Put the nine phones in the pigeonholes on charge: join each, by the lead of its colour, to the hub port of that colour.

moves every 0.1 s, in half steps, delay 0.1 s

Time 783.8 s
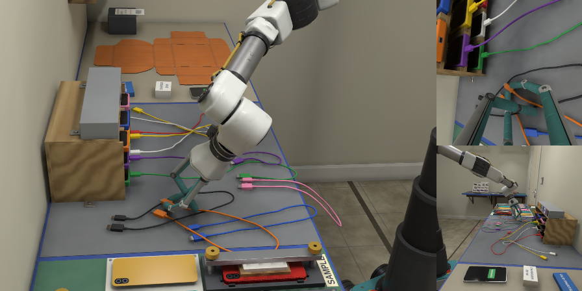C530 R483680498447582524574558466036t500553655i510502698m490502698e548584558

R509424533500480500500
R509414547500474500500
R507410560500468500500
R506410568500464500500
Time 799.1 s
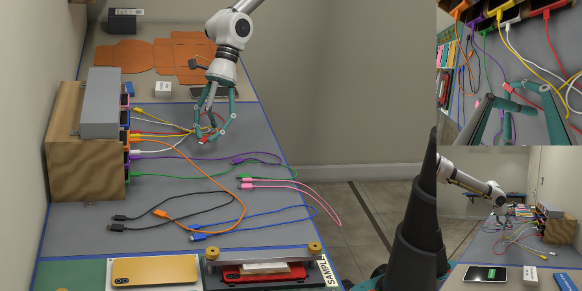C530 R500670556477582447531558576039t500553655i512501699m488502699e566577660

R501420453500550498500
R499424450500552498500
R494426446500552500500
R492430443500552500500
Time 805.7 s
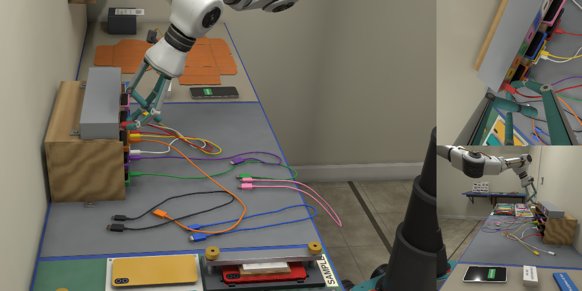C530 R459639510451587495587549507039t500553655i513503698m490506698e541584591

hold
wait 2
R490500497
hold
R488500498
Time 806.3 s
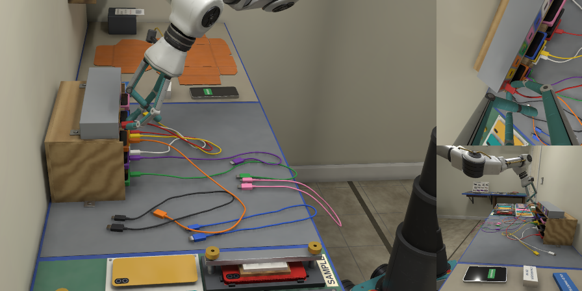C530 R459639510451587495587549507040t500553655i514504698m490506698e541584591

R486498498
R484498498
R484498498
R481498497
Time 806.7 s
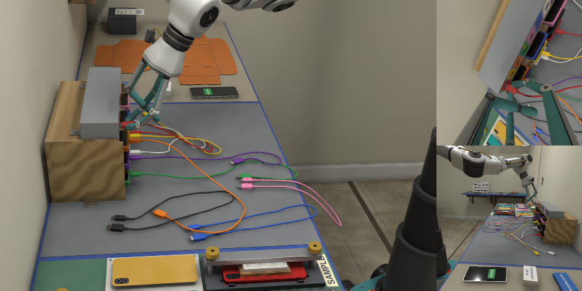C530 R459639510451587495587549507041t500553655i514504699m491509698e540583590

R481498497
hold
hold
hold
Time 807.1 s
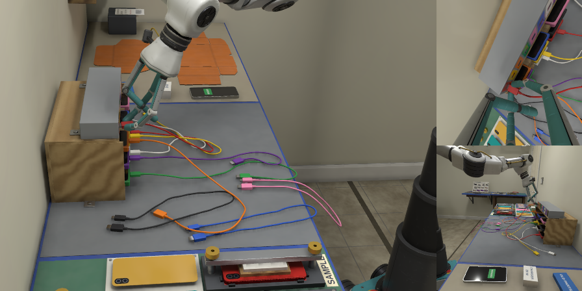C530 R457639510451587495587549507041t500553655i514504699m491510698e540583589

R496500499
R502502500
R508502501
R510504501
R510502499
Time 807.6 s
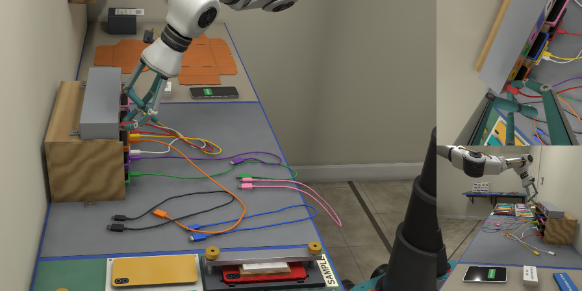C530 R458639510451587495587550507040t500553655i514502699m491508698e540583590

hold
hold
hold
Ri507504500m491505500
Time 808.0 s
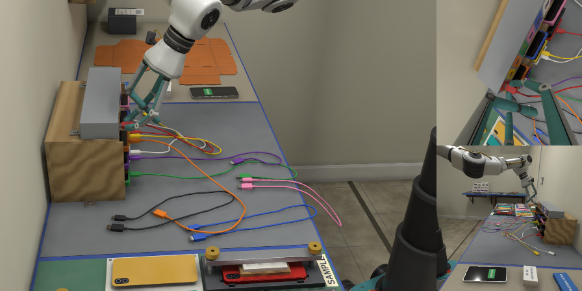C530 R459640510450587495586550507039t500553655i514499698m490505698e541584591

Ri512507500m488507499
Ri513508500
Ri506505500m493504500
Ri496503501m501500502
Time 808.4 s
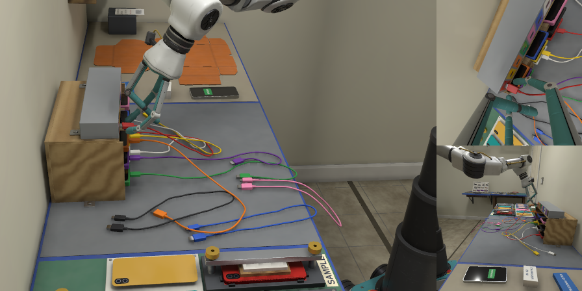C530 R459640510450587495586550507054t500553655i524505698m480511697e541584591

Ri493502501m504498502
Ri494501501
Ri496501501
Rm501500501
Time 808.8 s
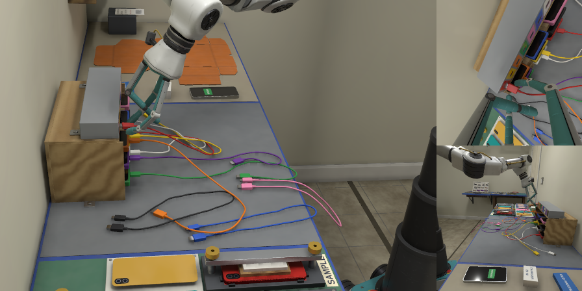C530 R459640509450587495586550507051t500553655i520509699m482510699e541584591

hold
hold
hold
hold
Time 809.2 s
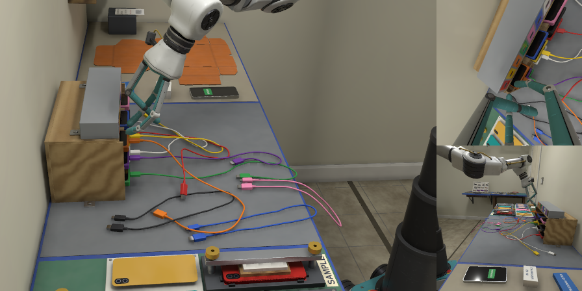C530 R459640510450587495586550507049t500553655i517510700m482510700e541584591

hold
hold
hold
R514496502
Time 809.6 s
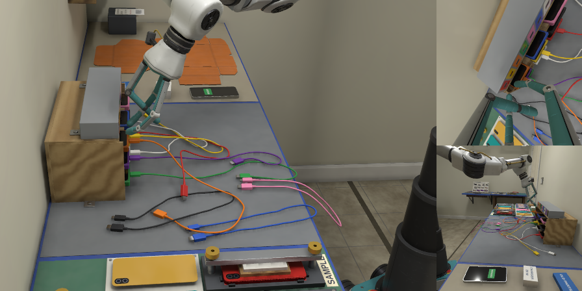C530 R459640510450587495586550507049t500553655i517510700m483510700e541584591

R527492504
R548490507502496500500
R562490511502492498500
R571494514503480495500
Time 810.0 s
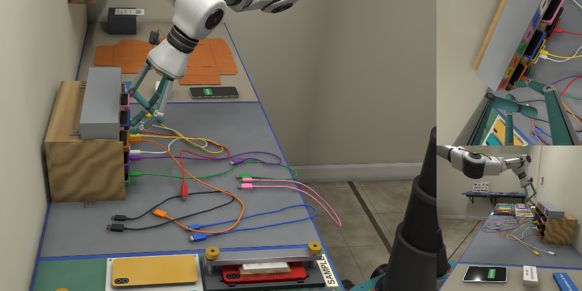C530 R462639510450587494586550508049t500553655i517510700m483510700e541585594

R571498516503468493500
R563502515505458491500
R555508514505452491500
R546510511505448491500
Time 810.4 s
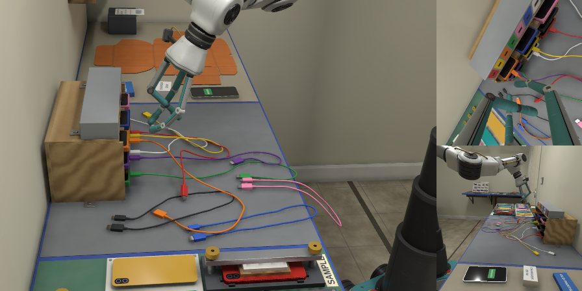C530 R471639512453588490586548519049t500553655i517510700m483510700e542586601

R542512512507448491500
R538514511507448491500
R536516511507450491500
R534522509507450491500
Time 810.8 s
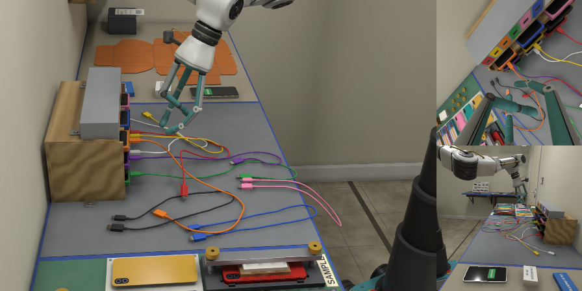C530 R479642513463591480578542546049t500553655i517510700m483510700e543586609

R534526509507450491500
R533532507507448491500
R531536506509448491500
R529544506509448491500
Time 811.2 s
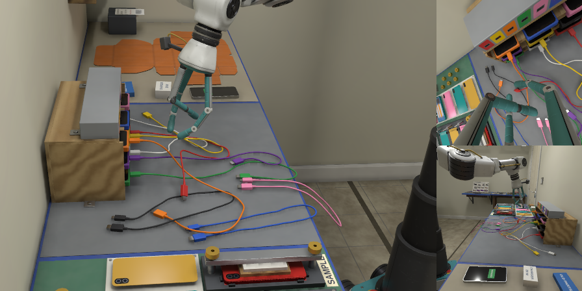C530 R484645514471593475567538564049t500553655i517510700m483510700e544587612

R529546504509450493500
R527548502509454493500
R525544502509458495500
R520538501507466495500
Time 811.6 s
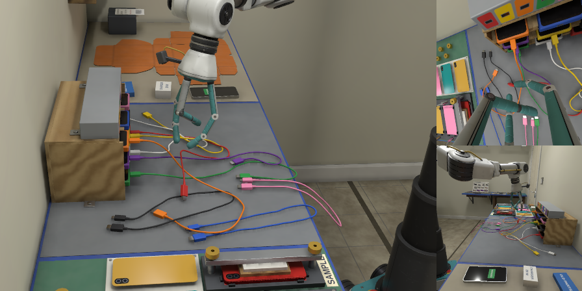C530 R489654515484595474548531582049t500553655i517510700m483510700e544588611

R516530502507472495500
R512522500506480497500
R510516501504486497500
R508508499502490500500
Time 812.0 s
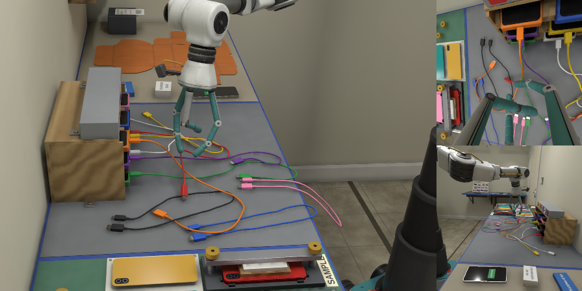C530 R491659515490596476536527589049t500553655i517510700m483510700e544589610

R506504499
hold
hold
R504498499
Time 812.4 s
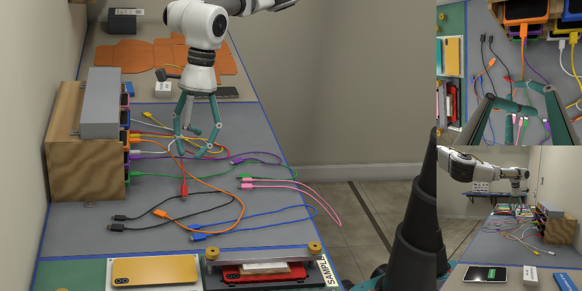C530 R492660515491597476533526591049t500553655i517510700m483510700e545589610

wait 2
R504498497502496502500
R505500495505492505500
R507502491510486511500
R510506488513482516500
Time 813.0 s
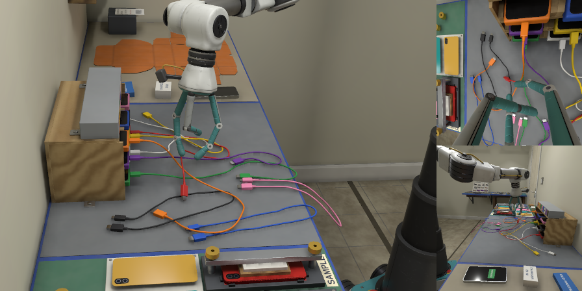C530 R492660515490597477531525592049t500553655i517510700m483510700e544589609

R512508484515476520500
R514510482520470523500
R513510480520468525500
R515512480522466527500
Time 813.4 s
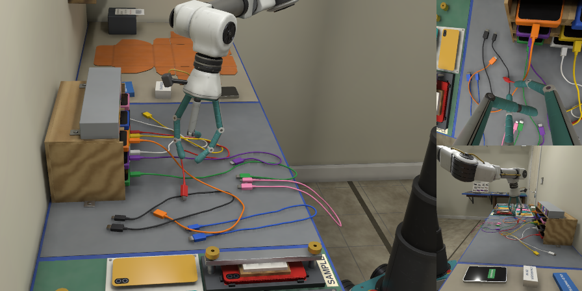C530 R493662513483597483517520597049t500553655i517510700m483510700e543588606

R515512480522466527500
R515512482522466529500
R517514481522466527500
R517514481522466527500
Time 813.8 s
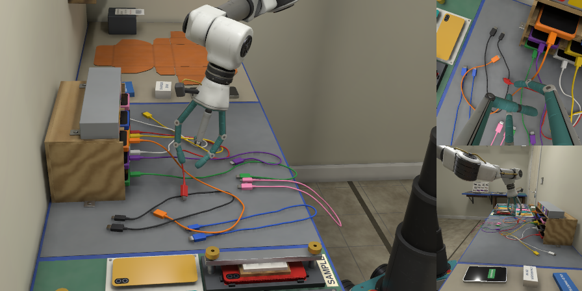C530 R494664511472595490497509600049t500553655i517510700m483510700e543587602

R517514479522466527500
R515514482522466527500
R515516482522464527500
R514518482522464527500
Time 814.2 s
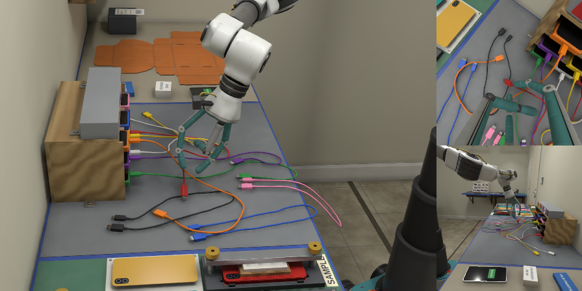C530 R495666509462592494481498598049t500553655i517510700m483510700e542587599

R514522484522464529500
R510528486522466527500
R503536492517474522500
R495542497513482516500
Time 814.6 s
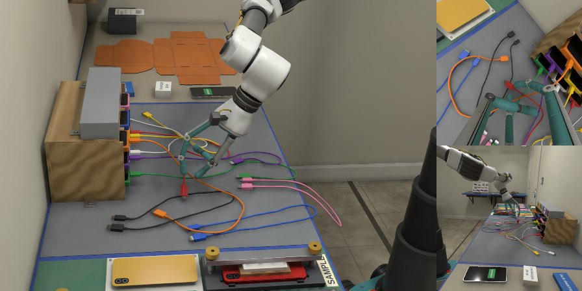C530 R496669506450586497465483592049t500553655i517510700m483510700e542588596

R490542503507490509500
R487538508
R487528510
R491520507
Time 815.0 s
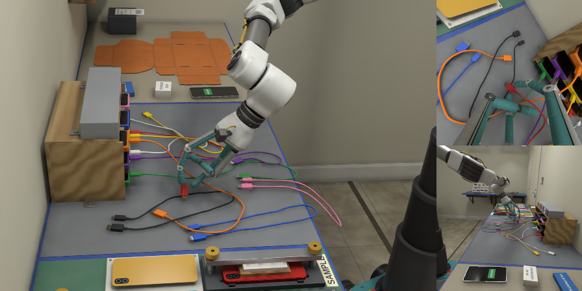C530 R494675506444583497459475588049t500553655i517510700m483510700e543590594

R495512505
R497508505
hold
hold
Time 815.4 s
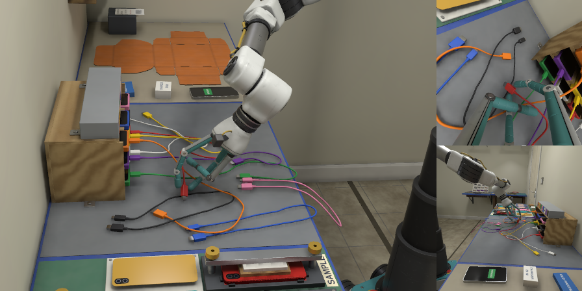C530 R492678507444583497459475588049t500553655i517510700m483510700e544590594

hold
hold
R504500501499490510500
R507502503499484520500
R507502503499484520500
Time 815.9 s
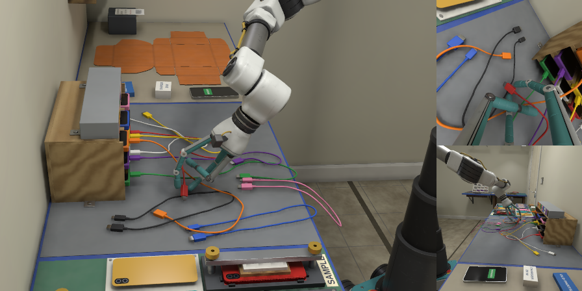C530 R492679508443582496458474587049t500553655i517510700m483510700e544591596

R507498503498488514500
R504496499
hold
hold
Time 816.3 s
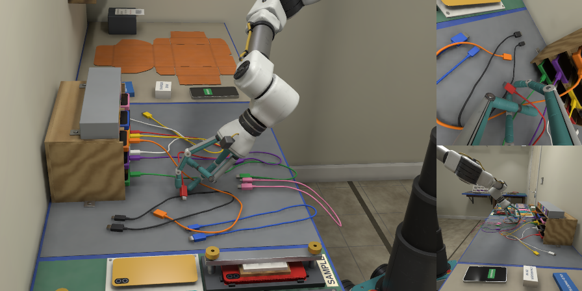C530 R492679508437577492454472584049t500553655i517510700m483510700e544591598

R502498500
hold
hold
R502498500
hold
R502498500
hold
R502498500
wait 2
R501498504493494493500
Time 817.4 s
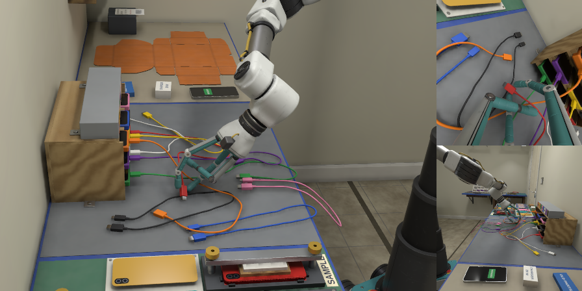C530 R492679508437577492454472584049t500553655i517510700m483510700e544591598

R497498507486488488500
hold
R499496504491492491500
hold
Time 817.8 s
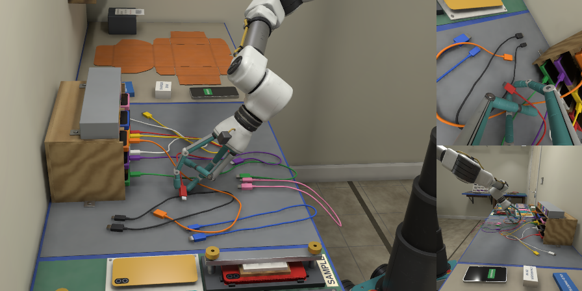C530 R491679508441579485449478583049t500553655i517510700m483510700e544590602

hold
hold
hold
Ri490495500m510494500
Ri478488491m522487491
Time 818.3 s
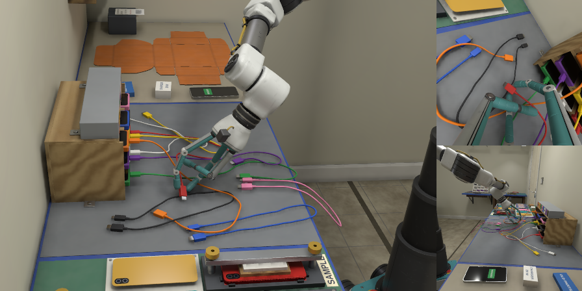C530 R492679508443580483448480583049t500553655i517510700m483510700e544590604

Ri478488491m522487491
Ri477490491m523491491
Ri474496490
Ri473499490
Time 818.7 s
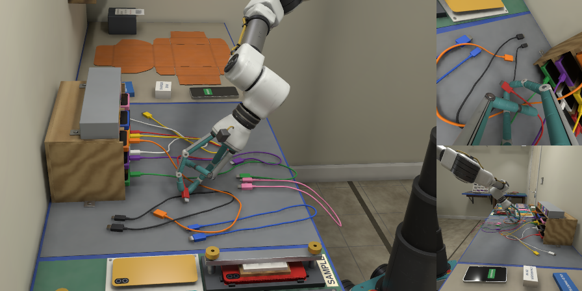C530 R491679508443580483448480583039t500553655i512500698m487499698e544590604

hold
Ri476499491m525495491
hold
hold
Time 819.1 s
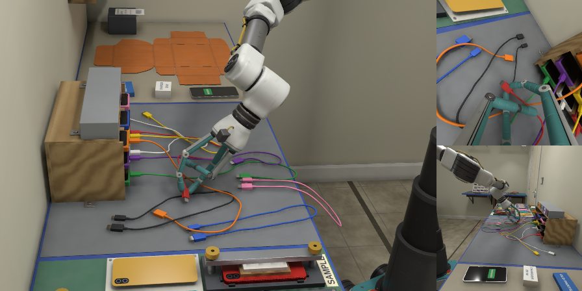C530 R492679508443580483448480583038t500553655i510501697m486499699e544590604

hold
R504492499
R506486497
R507476495
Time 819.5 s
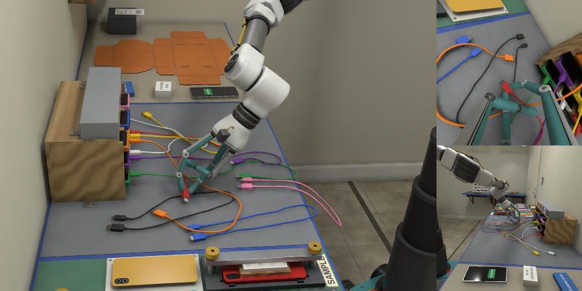C530 R492679508443580483448480583038t500553655i509502697m486498699e544590604

R509466493498502500500
R511456490492512499500
R511450490486524498500
R509450491481534497500
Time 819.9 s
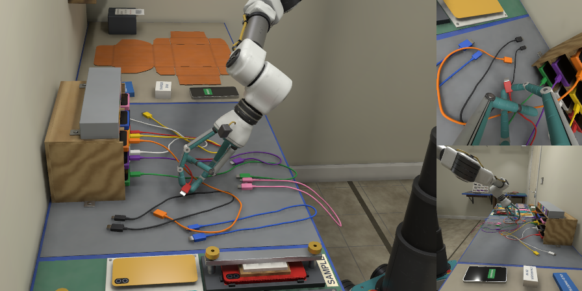C530 R493674507442580483450482585040t500553655i504512697m497487693e543588604

R509456493477542497500i488489493m506509500
R507462493475544498500i503504503m492502504
R507466493475546496500i493497496m501503501
R505470495475544496500
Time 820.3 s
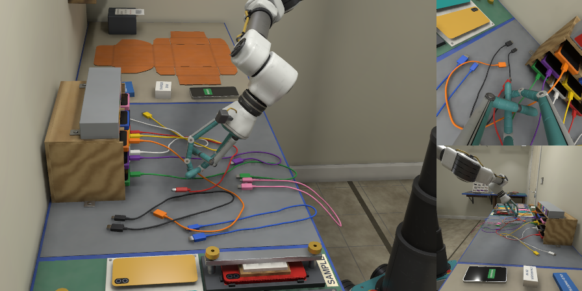C530 R493669506441579486466491594038t500553655i490506692m509491690e544589603

R505478495481534497500
R504486497
Ri496496497
hold
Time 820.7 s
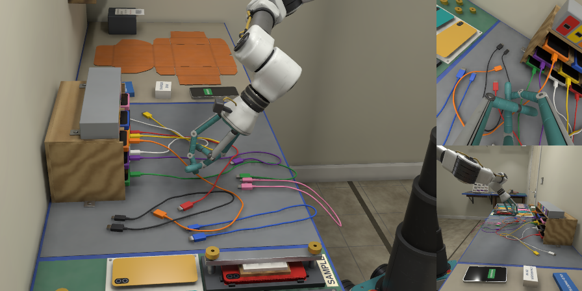C530 R493665506440579488484502599042t500553655i485505689m511490689e544591602

hold
hold
Ri525501510m480515511
Ri527502510m481514509
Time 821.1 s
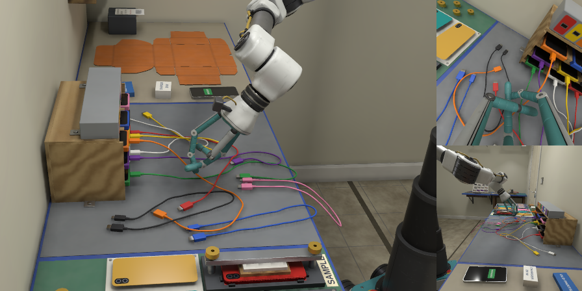C530 R493665506440579489486503599037t500553655i491506692m508493692e544591602

Ri525503507m482513507
Rm487509503
hold
hold
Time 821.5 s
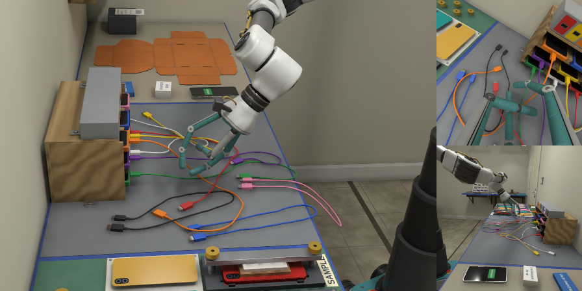C530 R493665506440579489486503599045t500553655i515509699m486508700e544591602

Rm499501500
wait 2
R504498499496504499500
R504498499492508497500
R504500501487514494500
R505502503480520491500
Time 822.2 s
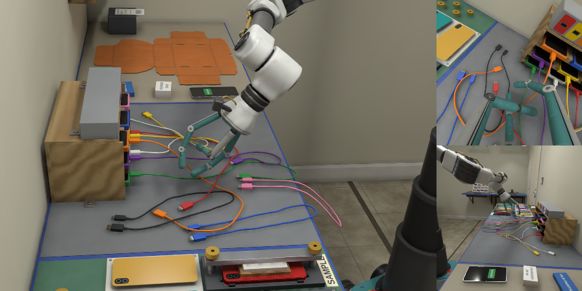C530 R493665506440579488487505599046t500553655i515509699m485509700e545591602

R507504503476526485500
R507506503469530484500
R507506503467532483500
R508506503465534483500
